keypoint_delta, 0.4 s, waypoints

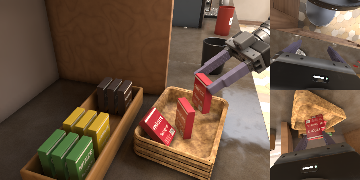R 175 263 476, -79 59 -16, 20 0 -98, 61. L 626 170 -24, 0 100 0, 95 0 -31, 110. Camera 398, 0 52 85, 100 0 0

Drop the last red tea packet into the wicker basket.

R498546501501501493500501502 L500500501
